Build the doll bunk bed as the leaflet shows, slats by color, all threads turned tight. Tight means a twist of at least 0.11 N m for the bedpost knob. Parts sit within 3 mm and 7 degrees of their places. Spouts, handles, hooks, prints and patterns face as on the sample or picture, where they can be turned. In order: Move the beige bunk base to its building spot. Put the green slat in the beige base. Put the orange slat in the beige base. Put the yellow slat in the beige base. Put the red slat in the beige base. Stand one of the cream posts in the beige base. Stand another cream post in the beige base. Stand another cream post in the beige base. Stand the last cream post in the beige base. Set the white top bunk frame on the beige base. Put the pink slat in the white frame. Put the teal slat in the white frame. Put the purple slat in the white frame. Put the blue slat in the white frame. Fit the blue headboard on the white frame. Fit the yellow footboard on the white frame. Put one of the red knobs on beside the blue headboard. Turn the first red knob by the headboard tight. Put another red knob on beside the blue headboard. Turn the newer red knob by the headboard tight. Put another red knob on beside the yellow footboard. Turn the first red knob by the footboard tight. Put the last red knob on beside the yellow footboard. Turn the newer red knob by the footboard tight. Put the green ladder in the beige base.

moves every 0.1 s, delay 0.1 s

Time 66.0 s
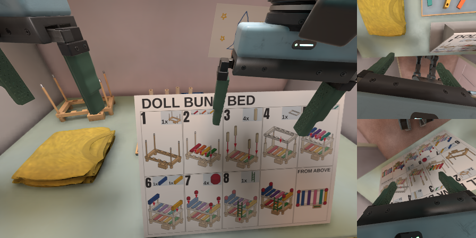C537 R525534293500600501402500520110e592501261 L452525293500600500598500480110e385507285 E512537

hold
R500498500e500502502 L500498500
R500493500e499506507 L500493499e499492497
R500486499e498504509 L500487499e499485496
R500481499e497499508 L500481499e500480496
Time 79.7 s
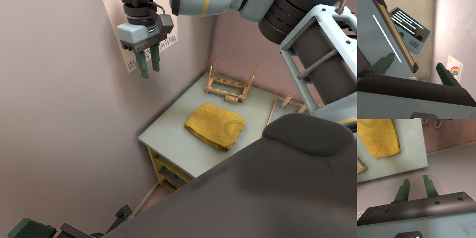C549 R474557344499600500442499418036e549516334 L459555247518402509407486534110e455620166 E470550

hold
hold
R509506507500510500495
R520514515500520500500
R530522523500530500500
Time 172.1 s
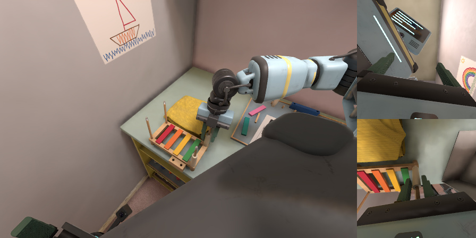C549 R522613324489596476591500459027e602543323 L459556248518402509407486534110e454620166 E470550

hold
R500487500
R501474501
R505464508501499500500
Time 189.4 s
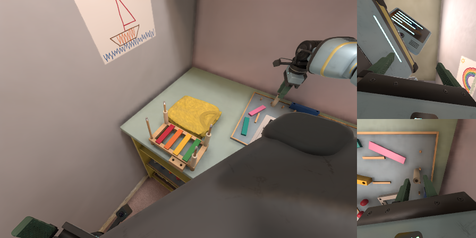C549 R622617389501600501535499594034e613545314 L459556248518402509407486534110e454620166 E470550

R500514500
R500509501
R500505500
hold
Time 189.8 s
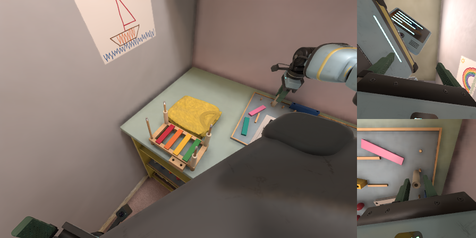C549 R622621389501600501535499594034e612547315 L459556248518402509407486534110e454620166 E470550

hold
R500499500500500500466
hold
hold
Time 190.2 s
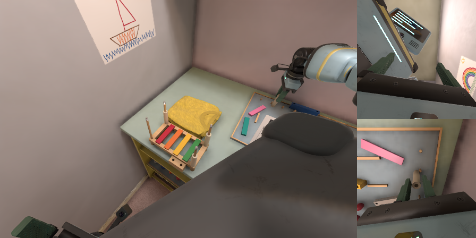C549 R622621389501600501535499594019e612547314 L459556248518402509407486534110e454620166 E470550

hold
hold
hold
R497489499
R490479496
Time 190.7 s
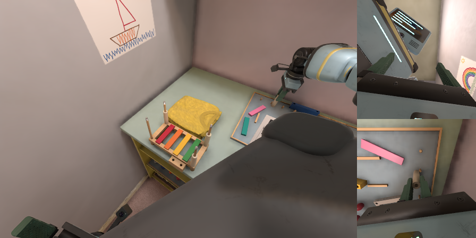C549 R622619389501600501535499594018e613546314 L459556248518402509407486534110e454620166 E470550

R474476490
R457480484500499500500
R446482481
R442484479499499500500
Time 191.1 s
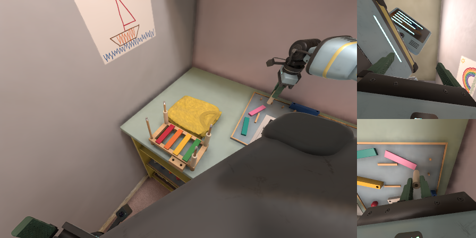C549 R605610383501600501534498594018e619543308 L459556248518402509407486534110e454621166 E470550

R441484478499498500500
R440485478
R440484478
R440484478500499501500
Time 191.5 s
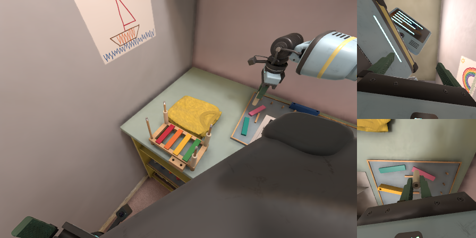C549 R580604373501600501533499594018e619542308 L459556248518402509407486534110e454620166 E470550

R440485478
R440485478499498501500e485495518
R440484479e481494520
R440483479
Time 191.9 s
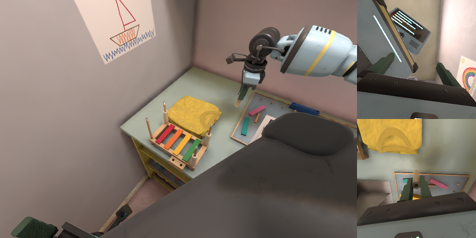C549 R554596364500600501531499595018e613540314 L459556248518402509407486534110e454620166 E470550

R440485478499499500500
R441485478
R441484479500498500500
R441484479e459492525
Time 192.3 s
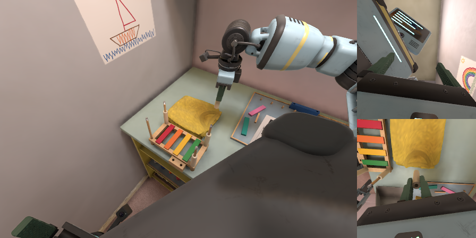C549 R528590355500600501529499596018e599539325 L459556248518402509407486534110e454620166 E470550

R440484478e454490524
R440484479500499500500e453489521
R441485479
R441484479500499501500
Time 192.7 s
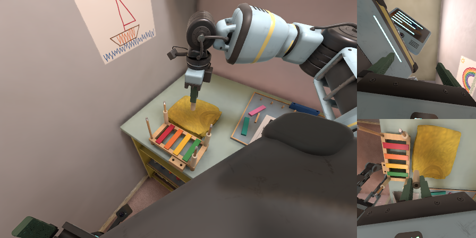C549 R502583345500600501528499596018e578535334 L459556248518402509407486534110e454621166 E470550

R441484478500498501500
R441484478
R442486479500499500500
R446489481500499500500
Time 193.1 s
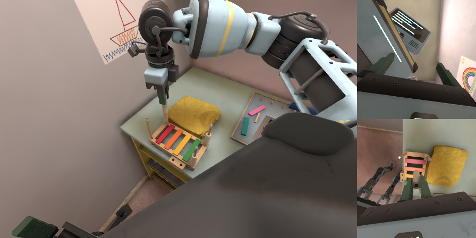C549 R477576336500600501526499597018e553531337 L459556248518402509407486534110e454621166 E470550

R464500487e465495497
R483511494
R495510499
R499505500
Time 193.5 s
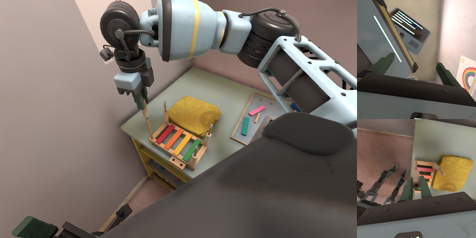C549 R466578332500600501525499597018e543531336 L459556248518402509407486534110e454620166 E470550

hold
hold
R501500500
hold
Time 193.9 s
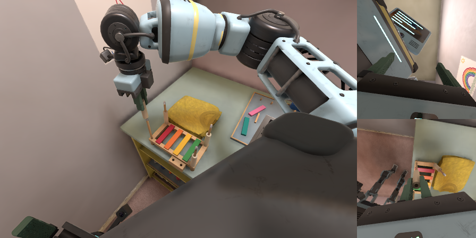C549 R466579332500600501525499597018e543531337 L459556248518402509407486534110e454621166 E470550

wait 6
R500501500
R500503500
R501505500
R501505500
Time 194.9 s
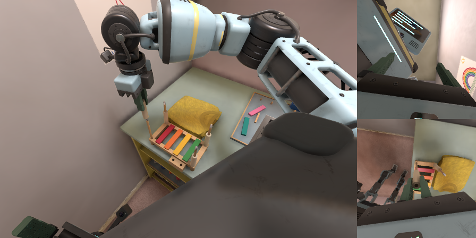C549 R466579332500600501525499597018e543532337 L459556248518402509407486534110e454621166 E470550

R500505500
R499504500
R500504500
R500505500
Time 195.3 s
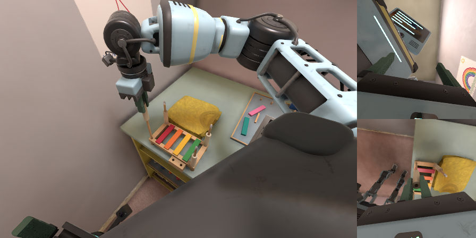C549 R466581332500600501525499597018e543533337 L459556248518402509407486534110e454620166 E470550

R500505500
R500505500
R500505500
hold
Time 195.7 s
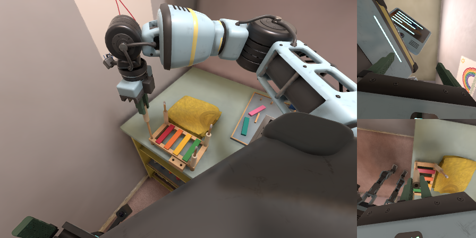C549 R466584332500600501525499597018e543534337 L459556248518402509407486534110e454621166 E470550

R500501500
hold
hold
R500512500
R500524500
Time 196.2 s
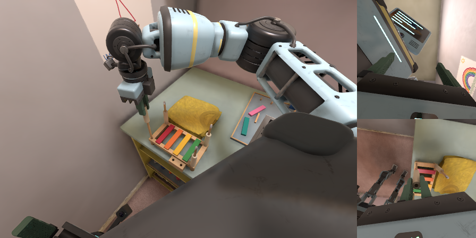C549 R466584332500600501525499597018e543535337 L459556248518402509407486534110e454620166 E470550

R500533500
R500537500
R500540500
R500538500
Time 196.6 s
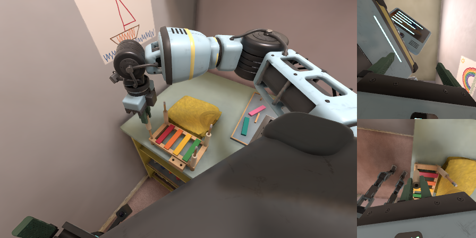C549 R467599332500600501525499597018e543543337 L459556248518402509407486534110e454621166 E470550

R500530500
R500522500
R500514500
R500510500
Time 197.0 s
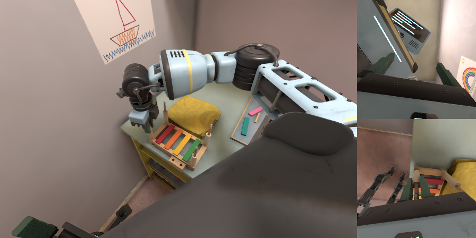C549 R467611332500600501525499597018e543549337 L459556248518402509407486534110e454621166 E470550

hold
hold
hold
R500501500499500500510
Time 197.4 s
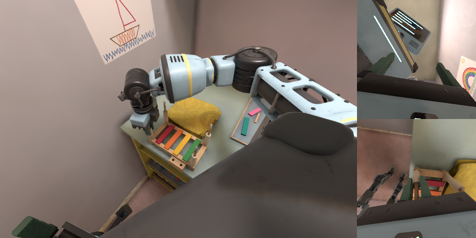C549 R467613332500600501525499597018e543549337 L459556248518402509407486534110e454620166 E470550

R500501500499500500509
hold
R500500500
hold
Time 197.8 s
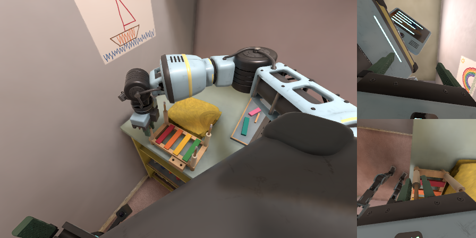C549 R467613332500600500525500597027e543549337 L459556248518402509407486534110e454621166 E470550

hold
hold
hold
R500487500
R502473500e503483502
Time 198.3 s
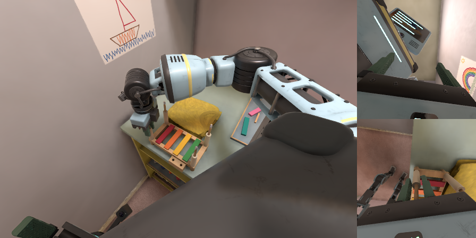C549 R467611332500600500525500597027e543548337 L459556248518402509407486534110e454620166 E470550

R509461500
R520458500
R537468500
R553486501
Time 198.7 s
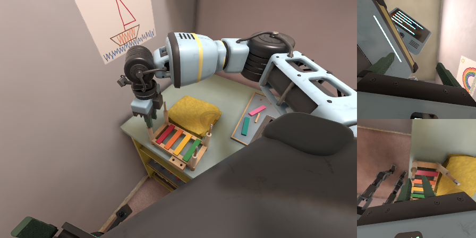C549 R475595332500600500525500597027e553540338 L459556248518402509407486534110e455620166 E470550

R561504502
R562515503
R561521506e561506486
R560521510
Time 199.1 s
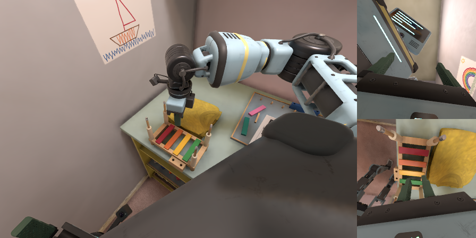C549 R502600334499600500525500597027e579542334 L459556248518402509407486534110e454620166 E470550

R559521515
R558522520
R556522526
R553521530
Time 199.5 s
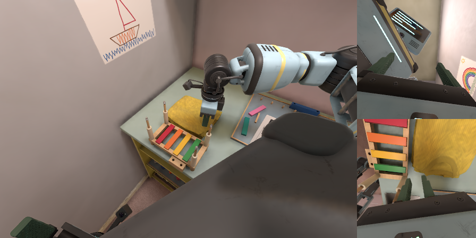C549 R527609342500600500525500597027e601545324 L459556248518402509407486534110e454620166 E470550

R551520531
R549519530
R539515525
R527510517e509496492
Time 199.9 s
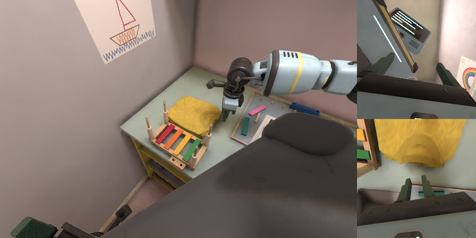C549 R547617354500600500525500597027e611545316 L459556248518402509407486534110e454620166 E470550

R513505509
hold
hold
hold
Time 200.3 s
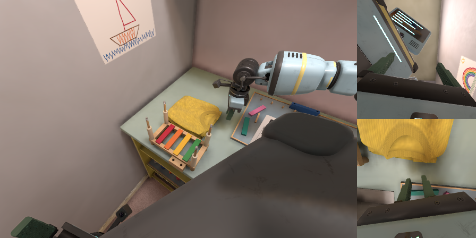C549 R551618357500600500525500597027e612544315 L459556248518402509407486534110e454620166 E470550

R500500500
hold
B496498497
B486492489
B472485477
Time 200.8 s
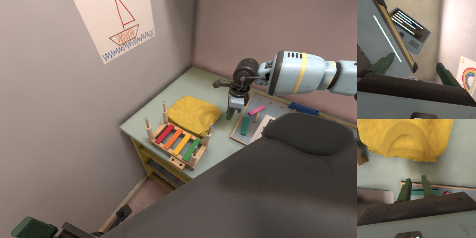C550 R551618356501600500525500597027e613544314 L459556248518402509407486534110e456620166 E470550

B460479468
B454476464
B456477465
B465482471
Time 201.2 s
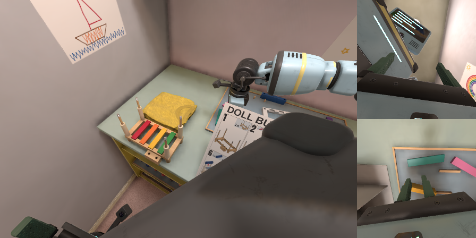C549 R550618357500600500525500597027e611545315 L459556248518402509407485534110e453621167 E470550

B478488482
hold
hold
hold
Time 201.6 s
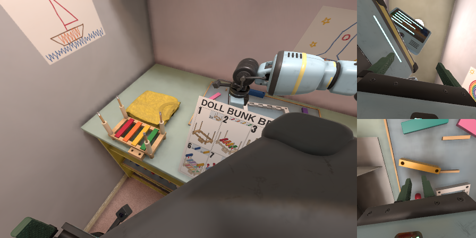C549 R550618357500600500525500597027e612545315 L459556248518402509407486533110e454620166 E470550

hold
hold
hold
hold
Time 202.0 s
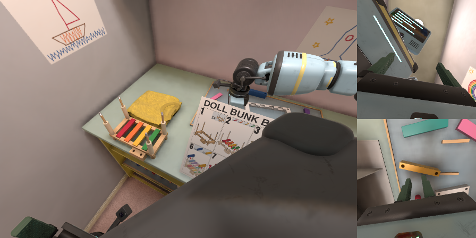C549 R550618357500600500525500597027e612545315 L459556248518402509407486534110e454620166 E470550

hold
hold
R511500505500500500504
R523501512
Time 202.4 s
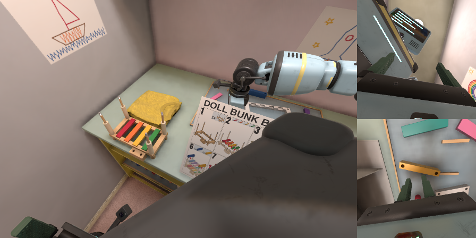C549 R552618358500600500525500597030e613544314 L459556248518402509407486534110e454620166 E470550

R536503520
R546504525500499500500
R552505528
R554505528
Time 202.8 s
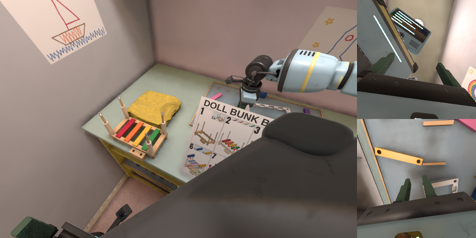C549 R571620368500600500524500597031e617544310 L459556248518402509407486534110e454620166 E470550

R554504528501499500500
R553504528
R552505528
R548504526
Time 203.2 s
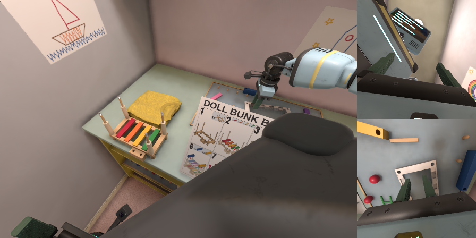C549 R594622380500600500523500597031e617545310 L459556248518402509407486534110e454620166 E470550

R538503521
R526502514
R513501507
R504500502
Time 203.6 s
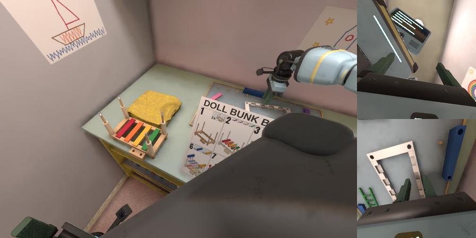C549 R606623386500600500523500597031e614546313 L459556248518402509407486534110e454620166 E470550

hold
hold
hold
R506506499
R512513497
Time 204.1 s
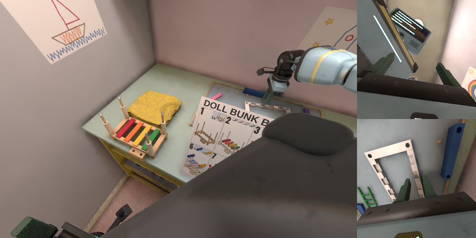C549 R606623386501600501523499597031e614546313 L459556248518402509407486534110e454620166 E470550

R512517497500499500500
R509518498e497501503
R504516499
R501512500
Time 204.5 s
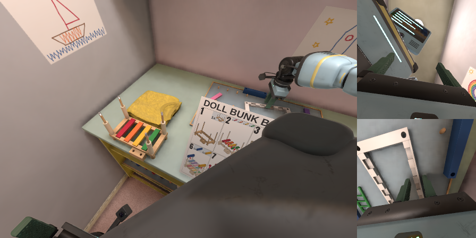C549 R611630385501600500522499597031e613547313 L459556248518402509407486534110e454620166 E470550

R500509499
R500504500
hold
hold
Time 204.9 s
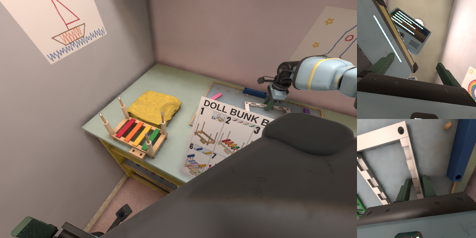C549 R611633385501600501522499598031e613548314 L459556248518402509407486534110e454620166 E470550

R500500500500500500469
hold
hold
hold
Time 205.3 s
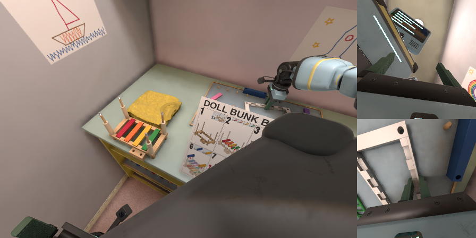C549 R611633385501600501522499598015e613548314 L459556248518402509407486534110e454620166 E470550

hold
hold
R499488500
R497474500
R487461501
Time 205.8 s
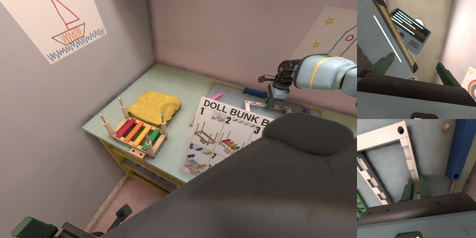C549 R610628385501600501522499598015e614547312 L459556248518402509407486534110e454620166 E470550

R475456502500501500500
R459463505500502500500
R447474506499502500500
R440482507499502500500
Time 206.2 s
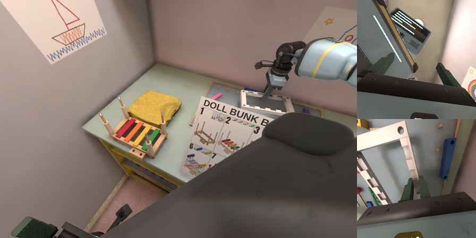C549 R594613387501600501525499597015e614544314 L459556248518402509407486534110e454620166 E470550

R438485508500503500500
R438487507
R438487506500502500500e472495523
R438487504500503500500
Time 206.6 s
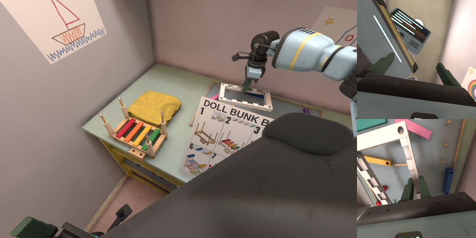C549 R568607390501600501528499596015e603543322 L459556248518402509407486534110e454620166 E470550

R438486502
R438486499500502501500
R438486496500503501500
R438486492
